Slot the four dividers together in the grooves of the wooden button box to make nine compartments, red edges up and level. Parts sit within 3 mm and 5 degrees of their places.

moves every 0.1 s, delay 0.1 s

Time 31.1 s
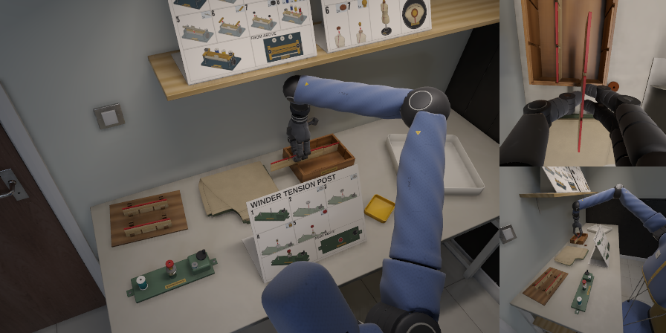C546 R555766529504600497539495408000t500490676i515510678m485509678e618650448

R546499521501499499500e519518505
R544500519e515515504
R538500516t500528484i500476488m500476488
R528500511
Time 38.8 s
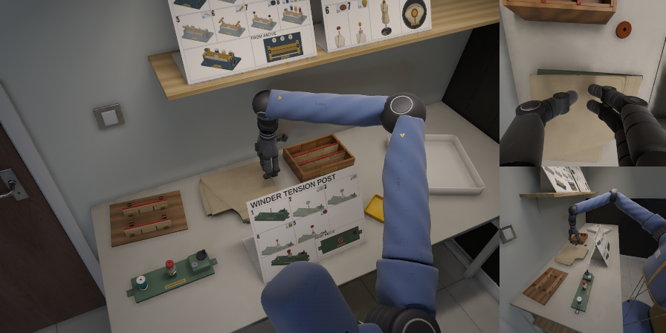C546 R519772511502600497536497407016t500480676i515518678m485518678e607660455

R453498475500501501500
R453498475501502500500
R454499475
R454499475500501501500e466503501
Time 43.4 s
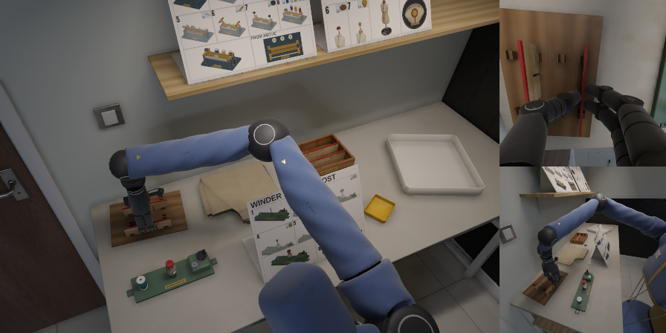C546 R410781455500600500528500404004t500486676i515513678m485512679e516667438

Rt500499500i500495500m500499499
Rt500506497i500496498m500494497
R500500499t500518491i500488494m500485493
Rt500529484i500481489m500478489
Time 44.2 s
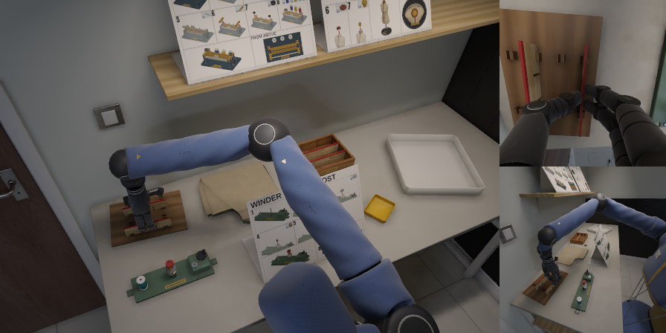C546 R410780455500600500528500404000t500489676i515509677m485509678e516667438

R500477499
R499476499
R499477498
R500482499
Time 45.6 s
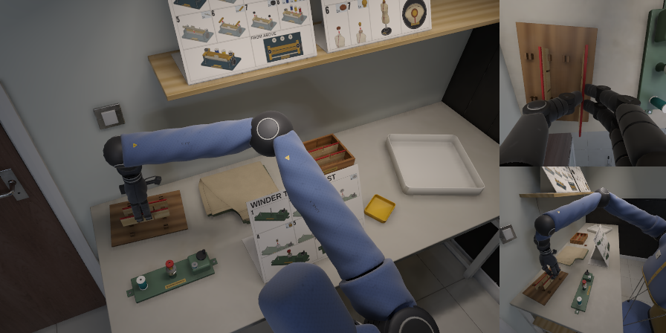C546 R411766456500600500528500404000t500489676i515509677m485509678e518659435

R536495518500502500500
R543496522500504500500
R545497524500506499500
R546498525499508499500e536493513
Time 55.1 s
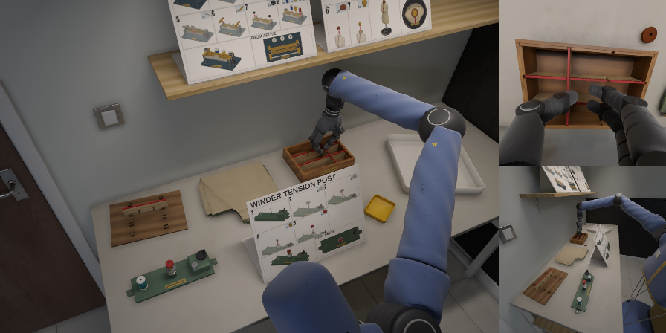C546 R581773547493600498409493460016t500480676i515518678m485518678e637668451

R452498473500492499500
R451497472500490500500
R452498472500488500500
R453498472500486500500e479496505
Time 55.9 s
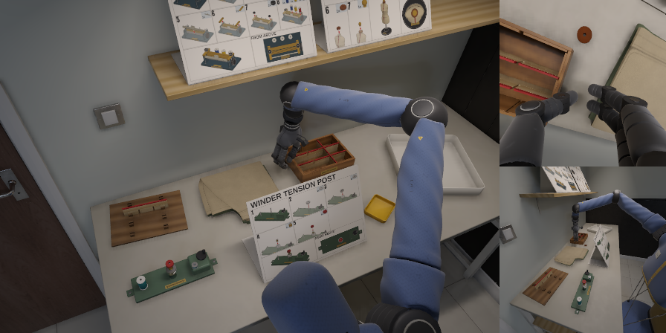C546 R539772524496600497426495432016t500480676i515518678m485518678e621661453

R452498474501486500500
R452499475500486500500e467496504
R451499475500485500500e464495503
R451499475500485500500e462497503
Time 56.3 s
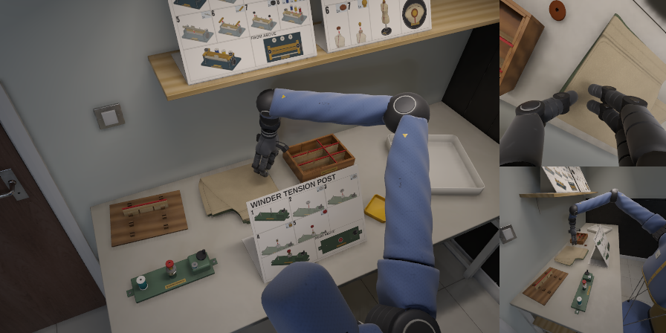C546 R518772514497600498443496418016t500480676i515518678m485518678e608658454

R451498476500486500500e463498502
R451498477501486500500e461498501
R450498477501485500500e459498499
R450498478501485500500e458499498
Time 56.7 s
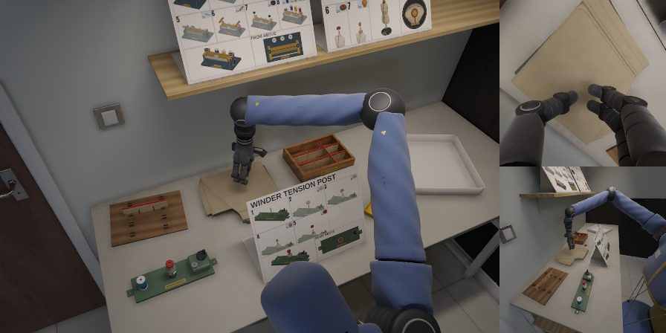C546 R496772504498600498463497407016t500480676i515518678m485518678e591655455

R450498479500486500500e456501497
R449499480500486501500e455501495
R448499482501486501500
R448499482501485500500
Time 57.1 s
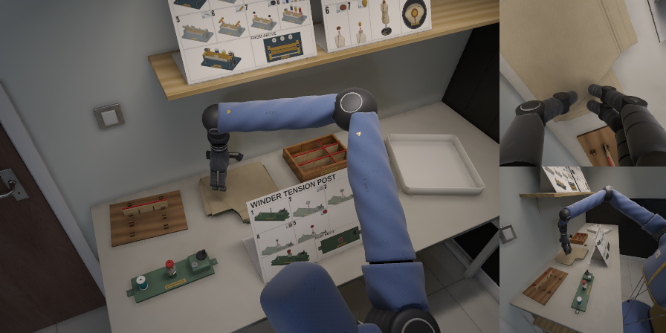C546 R473772495499600498485498401016t500480676i515518678m485518678e571654452

R448499483501485500500
R448499485501486500500e449504487
R448498487501487500500e448504484
R447498487501488501500e448507483
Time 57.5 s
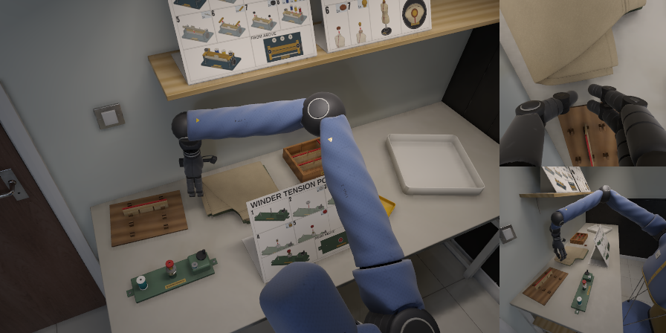C546 R450772489500600499507499400016t500480676i515518678m485518678e549654447

R447499487501489501500
R448499487501491500500
R448499487501493500500
R449500487501496501500
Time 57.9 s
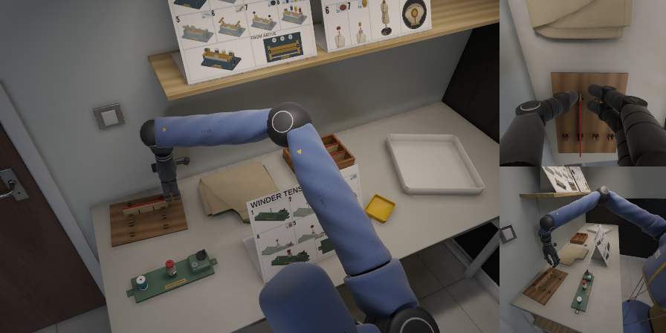C546 R427772484500600499524499403016t500480676i515518678m485518678e526657439

R453501487501498501500
R463501489e461523483
R474502491e472522489
R486501494e484514494
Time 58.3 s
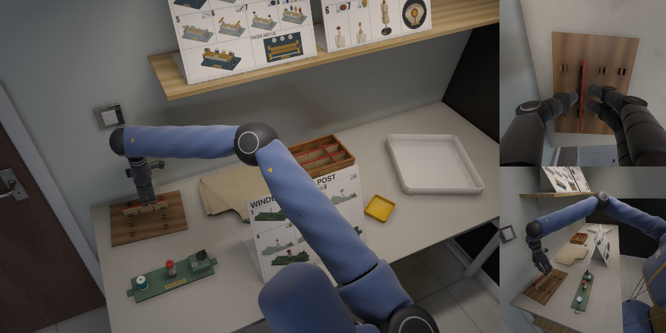C546 R407772479500600499528499404016t500480676i515518678m485518678e506665429

Re492508498
hold
hold
hold
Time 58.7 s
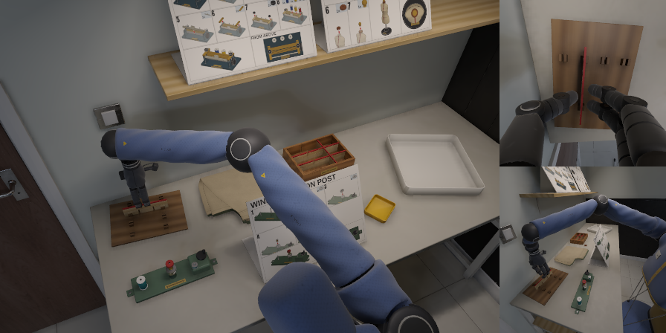C546 R403773478500600500528500404016t500480676i515518678m485518678e503668428

R500499499
hold
R501500499
R502500500
hold
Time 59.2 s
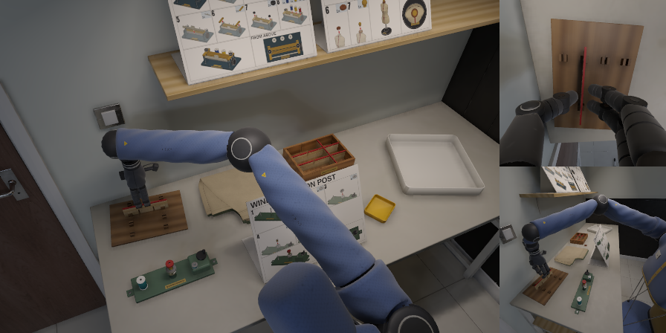C546 R403773478500600500528500404016t500480676i515518678m485518678e503668428

hold
hold
R500503498
R500507498
R500511499
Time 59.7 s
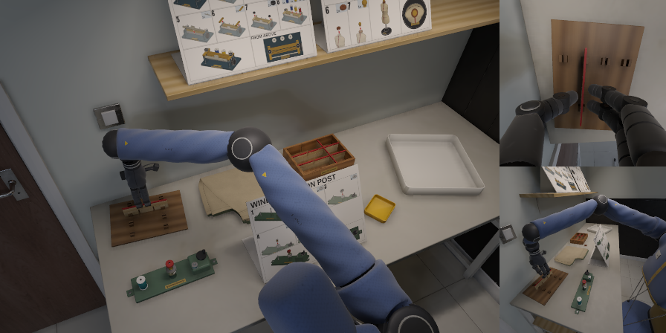C546 R403774478500600500528500404016t500480676i515518678m485518678e504668429

R500513500
R500511499
R501508498
hold
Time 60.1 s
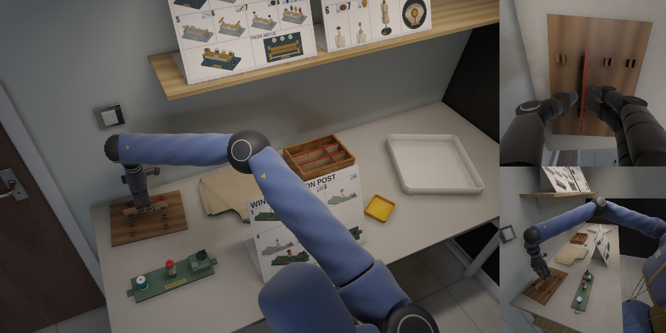C546 R403780478500600500528500404016t500480676i515518678m485518678e503671430

R500500499
hold
Rt500505500i500495500m500496500
hold
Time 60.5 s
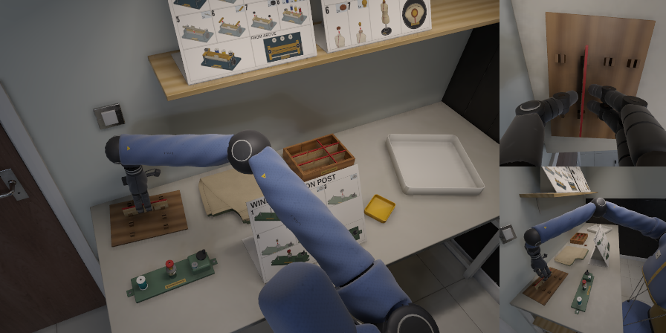C546 R403781478500600500528500404016t500480676i515518678m485518678e503672431

Ri500495500m500496500
Rt500505500i500495500m500496500
Rt500504500i500495500m500496500
Rt500505500i500495500m500496500
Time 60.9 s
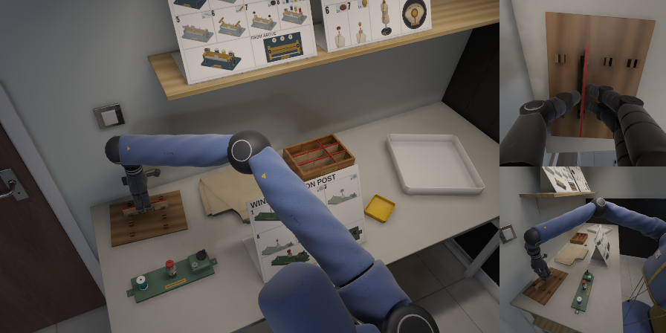C546 R403781478500600500528500404006t500485676i515513678m485514678e503672431

Rt500499500i500499500m500495500
Rt500499500m500499500
Rt500512495i500490496m500492497
Rt500524488i500482492m500485493
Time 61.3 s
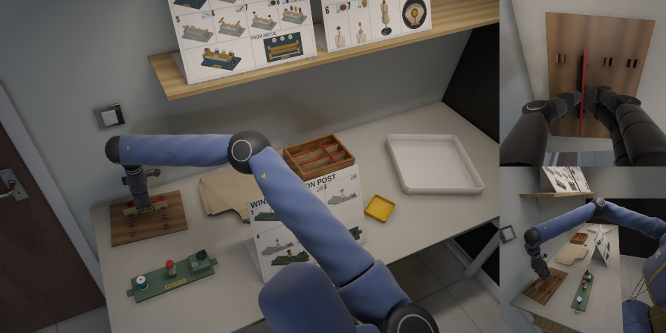C546 R403781478500600500528500404002t500486677i515511679m485511678e503672431

Rt500532482i500475488m500478489
Rt500529482i500475487m500478488
R501496499t500528483m500477488
R501491499
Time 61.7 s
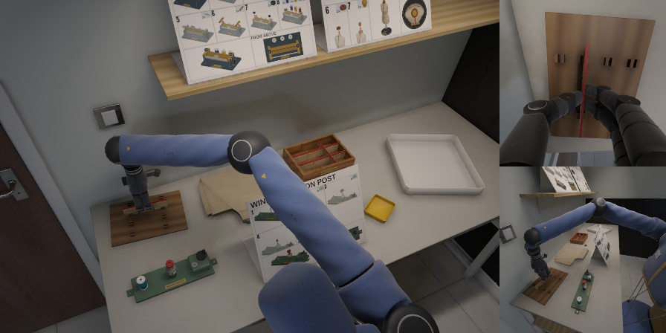C546 R403781478500600500528500404000t500490676i515510678m485510678e503672431

R500485499t500528484
R500479499
R500476499
R501475499
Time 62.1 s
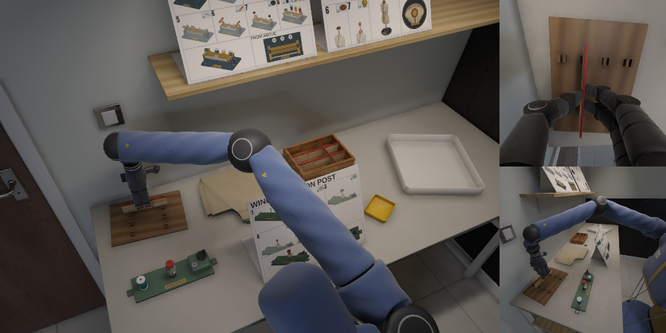C546 R403775478500600500528500404000t500490676i515510678m485510677e504669429

R501479499
R500485499
R500491499
hold
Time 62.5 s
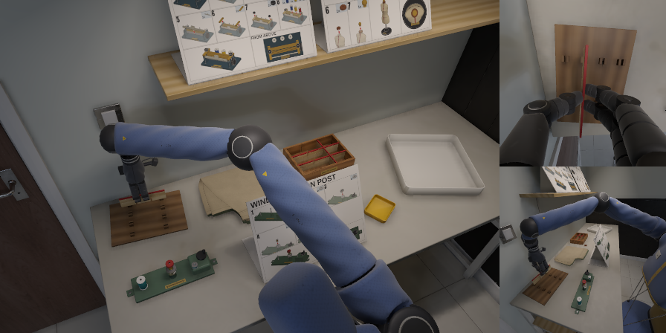C546 R403767478500600500528500404000t500490676i515510678m485510677e504664427

hold
hold
R508498502
R518497505
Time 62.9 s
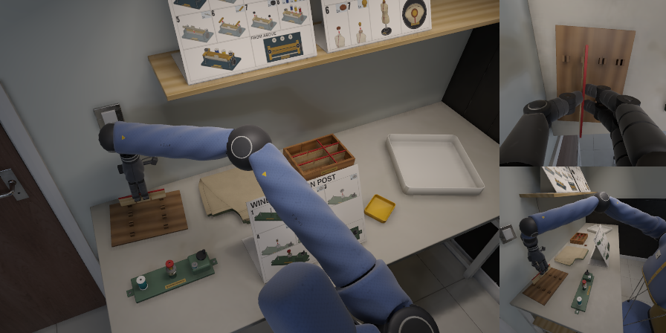C546 R403766478500600500528500404000t500490676i515510678m485510677e503664426

R531496510500501500500
R540497512500503500500
R547497513500505500500
R550497512499507499500e543491522
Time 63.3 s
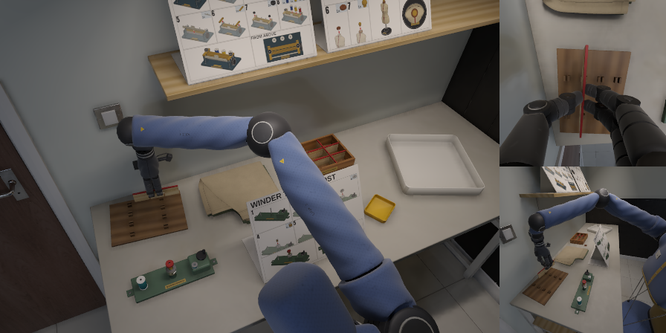C546 R418765483500600500525501403000t500490676i515510678m485510677e516660434

R552497511499510499500e543492520
R552497510499513499500e544495520
R552498510498515499500
R551498510498516499500
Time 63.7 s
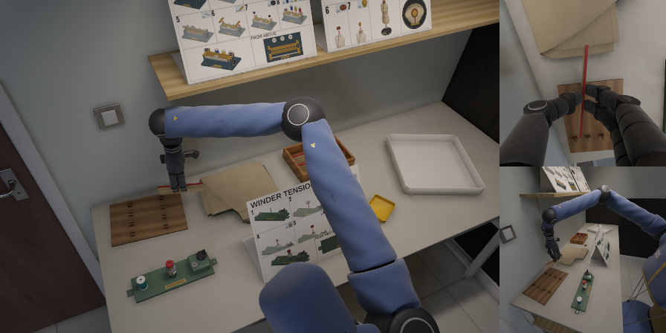C546 R441764488500600499508499400000t500490676i515510678m485510677e538655444

R551499510499516498500
R551498510499516498500
R551498512498516499500e542502512
R551499514498516499500e541503510
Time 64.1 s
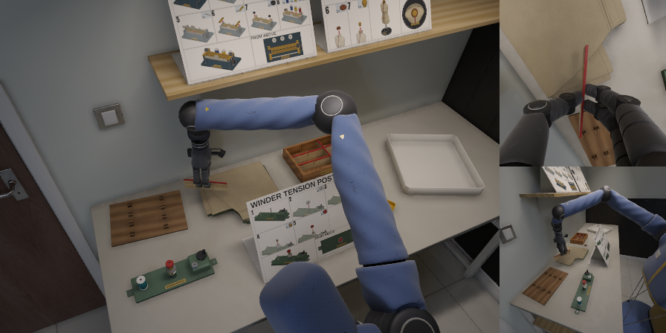C546 R464765493501600498483498401000t500490676i515510678m485510677e560655451

R550499515499516499500e539504508
R549499516499515499500
R549498518499516499500
R549499519499516498500e530495499
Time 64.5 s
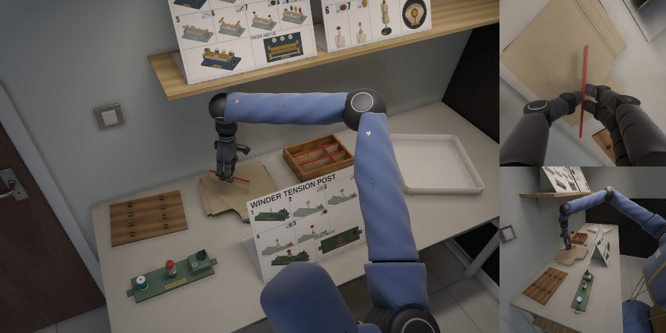C546 R487765500500600496460496408000t500490676i515510678m485510677e580655454

R548499520499516498500e526492496
R546497521499516499500e528501500
R547498523499516499500e529508503
R548499524499516499500e527509503
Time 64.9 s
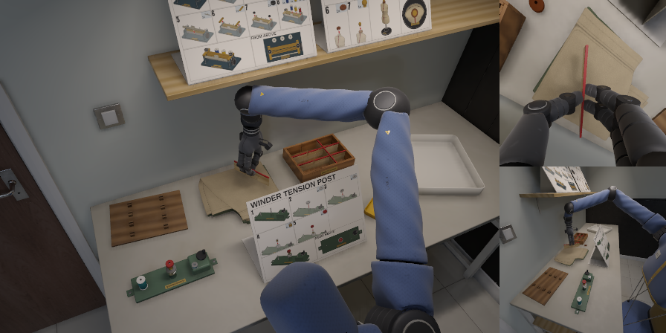C546 R508765509500600494439495421000t500490676i515510678m485510677e596654454

R546499524499516499500e524509502
R545498525499515499500e521509502
R545497526499515498500e518509502
R545498525500516498500e517509502
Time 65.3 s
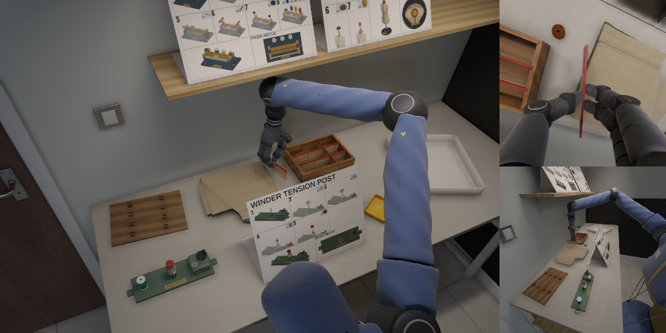C546 R529765521499600491422494438000t500490676i515510678m485510677e608657454

R545499525500515499500e515509502
R545499526500512499500
R544498526500509499500
R545499525500507499500
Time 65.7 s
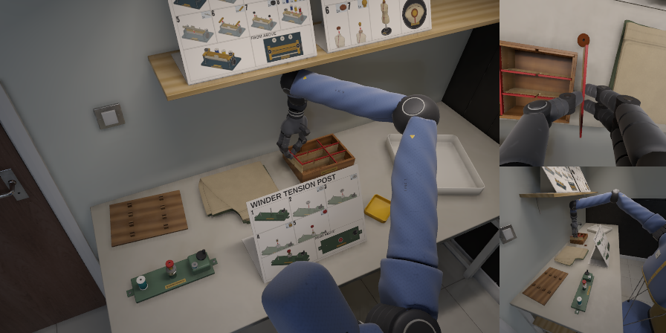C546 R549765533498600491411494456000t500490676i515510678m485510677e617660454

R542500523500505499500e504507502
R537501519t500527485i500474487
R527501513
R518501507
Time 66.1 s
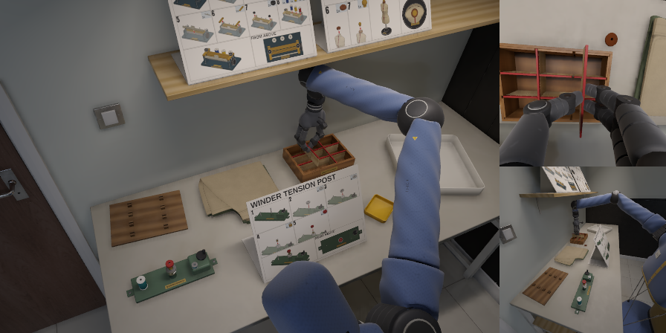C546 R567766542498599490408494461000t500490676i515510678m485510677e621662454

R509500503
hold
hold
hold
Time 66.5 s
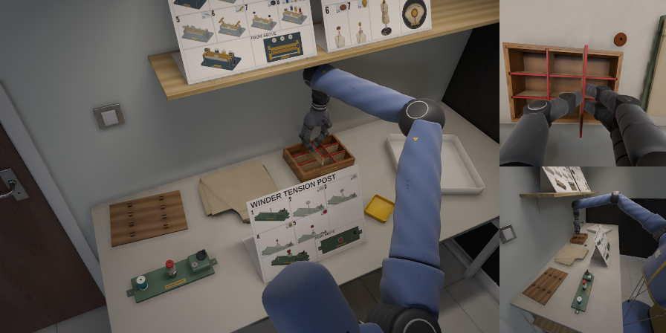C546 R571766544498600490408494461000t500490676i515510678m485510677e622663454

hold
hold
R499498498
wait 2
R499498498
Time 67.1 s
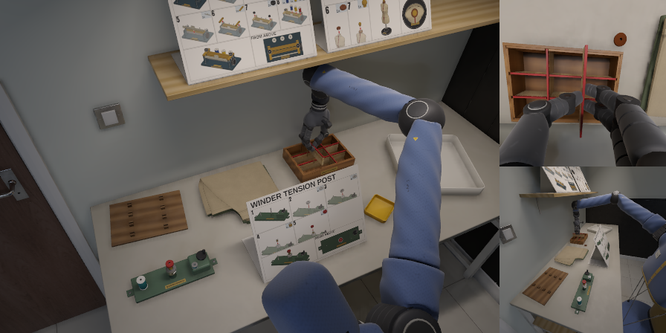C546 R571766544498600491408495461000t500490676i515510678m485510677e622663454

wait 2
R499500499500501500500
R499501499500501501500
R499503499
R500503499
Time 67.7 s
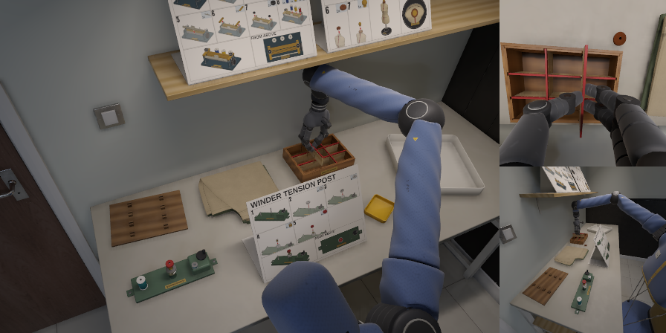C546 R570767544498600490408494462000t500490676i515510678m485510677e622664454

R499503499
R499502499
R499501499501500501500
R499501499502500501500
